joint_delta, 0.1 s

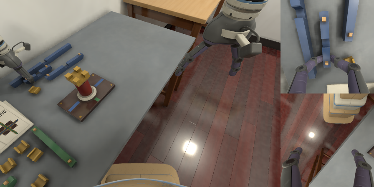R joints 142 19 -115 106 -71 41 84, 370 -176 203, 0 0 -100, 0 100 0, 126, tips 0 -74 146, 0 74 147. L joints 106 33 -132 42 -73 32 158, 496 481 22, 0 0 -100, -53 -85 0, 11, tips 0 13 145, 0 -15 146. Torso joints 368. Base. Head 0 54. Camera 110 1 466, 58 0 -82, 0 -100 0

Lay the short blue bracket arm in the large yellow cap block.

L513501500505488500496489t500473484i500540474 B500500500
